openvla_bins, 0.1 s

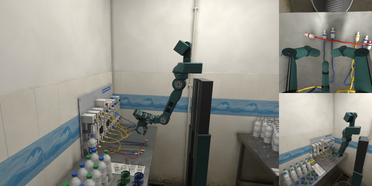R 33 410 1738, 4 99 15, -65 14 -74, 30, tips 0 -23 136, 20 12 136, -21 12 136. Base. Camera 849, 1 -98 -20

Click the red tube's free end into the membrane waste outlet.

132 128 143 126 140 132 53 128 128 128 128 128 128 128 128 128 128 128 128
